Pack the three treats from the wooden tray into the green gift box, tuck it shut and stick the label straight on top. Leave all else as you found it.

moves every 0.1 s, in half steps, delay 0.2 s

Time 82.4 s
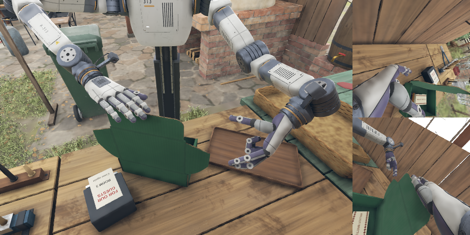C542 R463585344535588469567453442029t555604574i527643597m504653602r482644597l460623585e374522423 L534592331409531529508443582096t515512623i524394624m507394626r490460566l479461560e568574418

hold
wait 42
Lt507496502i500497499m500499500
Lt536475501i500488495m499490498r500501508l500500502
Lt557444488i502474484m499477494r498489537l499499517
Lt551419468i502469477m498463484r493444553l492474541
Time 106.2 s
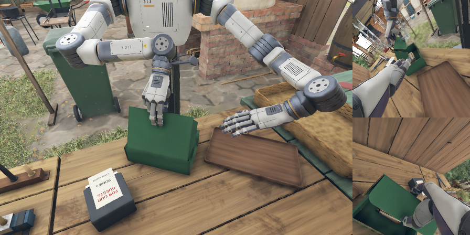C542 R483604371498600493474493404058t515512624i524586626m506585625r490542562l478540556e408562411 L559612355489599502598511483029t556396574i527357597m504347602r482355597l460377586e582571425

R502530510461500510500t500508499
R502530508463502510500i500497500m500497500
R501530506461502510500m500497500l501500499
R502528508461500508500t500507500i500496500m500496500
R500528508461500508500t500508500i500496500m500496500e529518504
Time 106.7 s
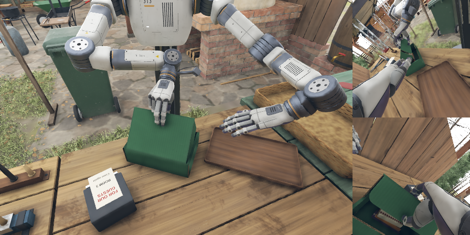C542 R484612374489591461477459412053t516513624i524582626m506581625r490541562l478540556e413566411 L559612355489599502598511483029t556396574i527357597m504347602r482355597l460377586e582571425

R500530508461502510500i500496499e534518505
R501530506465502510500t499508499i500496499m500496499e530534514
R502530508475500507500t499508499e517548521
R500530510486500503500t500509499e505550523
R500522508500500500500i500497500m500497500e493542522
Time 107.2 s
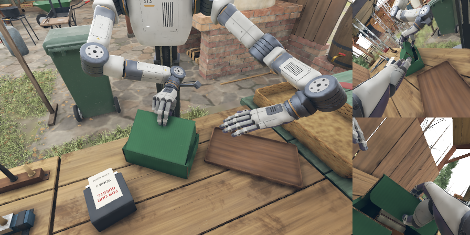C542 R485618376482573434481431430046t515516624i524577625m506577625r490541562l479540555e421572413 L559612355489599502598511483029t556396574i527357597m504347602r482355597l460377586e582571425

R499516506514502497500t500504500i500497500m500497500e484534520
R500512508523500495500t499500500i500499500m500499500e478532521
R500512508529500492500t500497500i500501500m500500499e478530519
R500516508529500492500t500497500i500502500m500502500e481522514
R502522508527500494500t500499500i499500500m500499500
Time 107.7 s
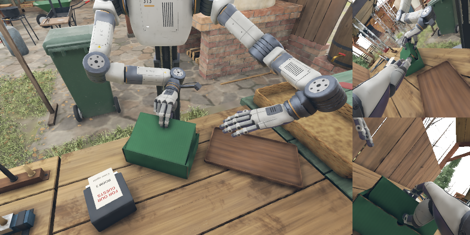C542 R486622380484578440480438424047t515516624i524579625m506579625r490541561l479540555e418583419 L559612355489599502598511483029t556396574i527357597m504347602r482355597l460377586e582571425

R502526508522500495500t500497500i499501500m500501500
R499528506516500497500i500501500
R499530504510500498500
R498528502i500501500m499500500
R500526502502502500500m499499500
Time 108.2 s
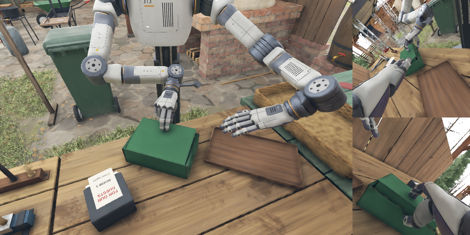C542 R487628382488589456477454414053t515513624i524582625m507582625r490541561l479540555e415587422 L559612355489599502598511483029t556396574i527357597m504347602r482355597l460377586e582571425

R500516500
R500490500502500500500
R498462498e495482487
R500442498t500499500i500499500r500500501l500500501e496474482
R500442500r500500502l500499502e499476484
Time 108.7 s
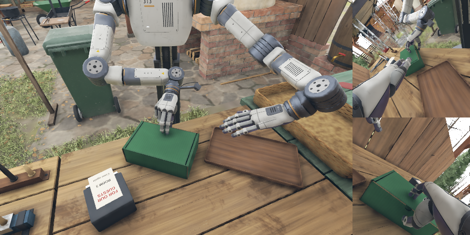C542 R487630383488590458477456413054t515513624i524582625m506581625r490541561l479540555e415589423 L559612355489599502598511483029t556396574i527357597m504347602r482355597l460377586e582571425

R502464500m501500500l500499503
Rr500500502
Rr500500502l500500502
R500500500m500501500
R496498501500498500500t500502500i500499500m500499500r500499502
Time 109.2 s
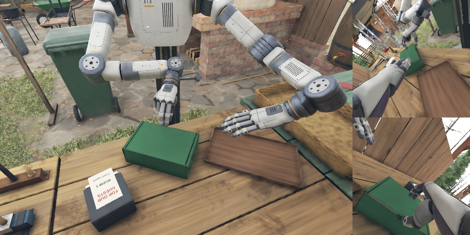C542 R487621383488590458477456413054t515512624i524582625m506581625r490541564l479539558e415584420 L559612355489599502598511483029t556396574i527357597m504347602r482355597l460377586e582571425

R485488495501488496500t500501500
R468476486500478492500m500500501
R446464477500472490500t500506500i500497500m500498500r500500499
R428454469500468490500t500501500i500499500m500500501r499500500e370444512
R422452462498466490500t500506500i500497500m500497500r500500499e362434524
R418452454494464491500t500502500i500496500m500496500r500500501e363428538
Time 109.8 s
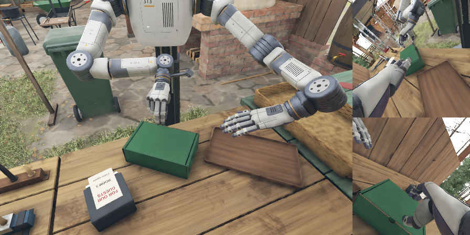C542 R481616380498590457487457411051t515514624i524580625m506581625r490540566l478539559e401580420 L559612355489599502598511483029t556396574i527357597m504347602r482355597l460377586e582571425

R420462452492464493500t500505500i500497500m500497499r500500499
R423468447489464496500t500502500i500496500m500495500r500500501
R426482442485466497500t500505499m500497499r500500499
R428494440481470496500t500502500i500496500m500496500r500500501
R430510442477472497500t500505499r500500499
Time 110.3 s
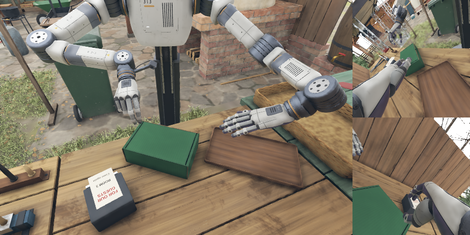C542 R460605368518587455513452413041t515520624i524576625m506576625r490540566l478539559e368563431 L559612355489599502598511483029t556396574i527357597m504347602r482355597l460377586e582571425

R435522445474476495500t500498501i500499500m500501501r500500501
R443530453474480493500t500504500i500497500m500498500r500500499e482546549
R451534462474484493500t500499500i500499500m500499500r500500501
R463530473480490494500m500498500
R476522485487494495500
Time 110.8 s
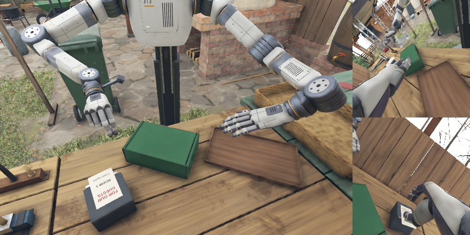C542 R443607353533576444530435430035t515522624i524572625m506573625r490540566l478539559e356565445 L559612355489599502598511483029t556396574i527357597m504347602r482355597l460377586e582571425

R486514491489498496500
R498506492489496496500
R502502491489494496500
R490510492493498497500
R493504487491500498500
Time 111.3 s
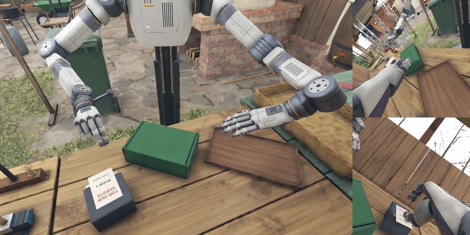C542 R437611348540566437531425441034t515522624i524571625m506571625r490540566l478539559e360583455 L559612355489599502598511483029t556396574i527357597m504347602r482355597l460377586e582571425

R500494482489498498500e618618544
R482514492491500498500e646616548
R458536495490502494500e640588541
R451546492482502492500e616554518
R460534486475500489500e589526493
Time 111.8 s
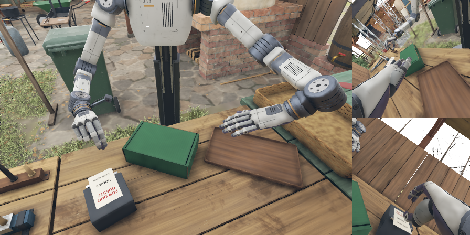C542 R436613345543561433531420448034t515522624i524571625m506571625r490540566l478539559e384610466 L559612355489599502598511483029t556396574i527357597m504347602r482355597l460377586e582571425

R473528487475500489500e558512483
R486516491479500490500e529502483
R495506495e510500492
hold
hold
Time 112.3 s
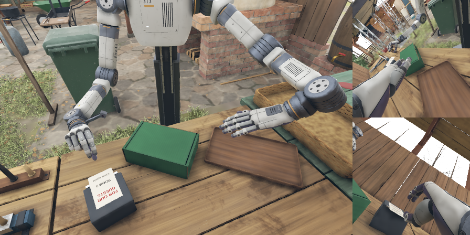C542 R427622342548543424523410463034t515522624i524571625m506571625r490540566l478539559e405618467 L559612355489599502598511483029t556396574i527357597m504347602r482355597l460377586e582571425

hold
R506518489t500501500i500499500m500499500e502496489
R512536479t500505499i500496499m500497499r500500498l501500499e507492476
R517540474t500501500i500499500m500499500r500500499l500500501e514492468
R518530471500502500500t500505499i500497499m500497499r500500498l500500499e519492467
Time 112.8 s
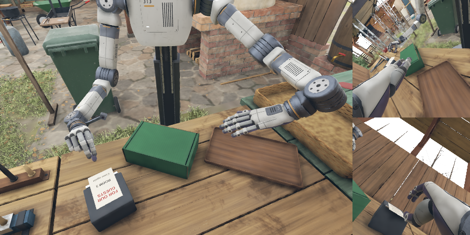C542 R428623341548542423522409464034t515522624i524571625m506571625r490540566l478539559e405618465 L559612355489599502598511483029t556396574i527357597m504347602r482355597l460377586e582571425

R519518473t500499500i500501500m500499500r500500501l500500501
R517510476t500504500i500498500m500498500r500500499l500500499
R513506477t500498501i500501501m500501501r500500501l500500501
R512506479t500503500i500498500m500498500r500500499l501500500
R507502486t500499500i500499500m500499500r500500501
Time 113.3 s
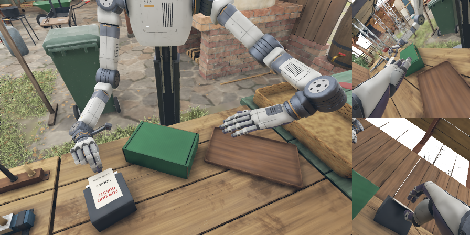C542 R432630334548542423522409464027t515526623i524568625m506568625r490540565l479539559e410615457 L559612355489599502598511483029t556396574i527357597m504347602r482355597l460377586e582571425

Rt500505499i500497499m500497499r500500499
Rt500501500i500499500m500499500r500500501
Rt500505500i500498500m500498500r500500499l500500499
Rt500501501i500497501m500496501r500500501l500500501
Rt500502501i500496501
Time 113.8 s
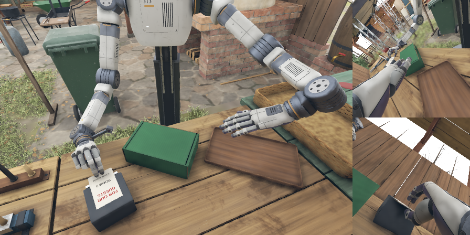C542 R434631331547542423522409464022t515529623i524566625m506566625r490540565l479539559e411614454 L559612355489599502598511483029t556396574i527357597m504347602r482355597l460377586e582571425

Rt499502501i500495500m500495500
Rt500504500i500494500m500494500
Rt500505500i500494500m500494500
Rt500505500i500494500m500495500
Rt500505500i500493500m500494500
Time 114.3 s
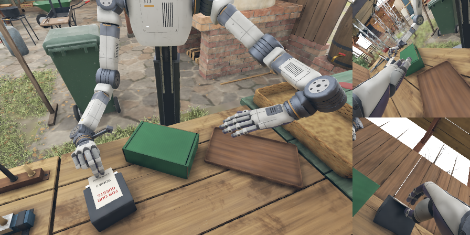C542 R434631331547542423522409464013t515532625i524560626m506560625r490540566l479539560e411614454 L559612355489599502598511483029t556396574i527357597m504347602r482355597l460377586e582571425

Rt500505500i500494500m500494500
Rt500505500
Rm500499499
R500494500t500505498i499496498m500497498r500500499l500500499
R502486498t501509496i498494497m499495497r500500497l500500498
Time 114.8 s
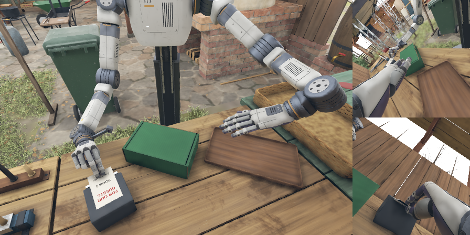C542 R434631332547542423522409464000t515538625i524552626m506552626r490540566l479539560e411614454 L559612355489599502598511483029t556396574i527357597m504347602r482355597l460377586e582571425

R503478497t501512495i498492497m499494497l500500497
R503472495i498494498r500500497
R503466495r500500497l501501497
R504460491r500500497
R506454489i499494498r500500497l501501498
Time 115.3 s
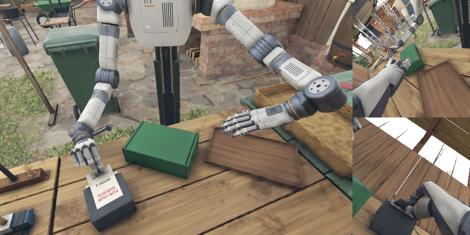C542 R434626331547542423522409464000t515540624i524551626m506551625r490540563l479539557e410614454 L559612355489599502598511483029t556396574i527357597m504347602r482355597l460377586e582571425

R508448488r500500497l500500498
R506444490
R505446495r500501497l500500498
R503466497
hold
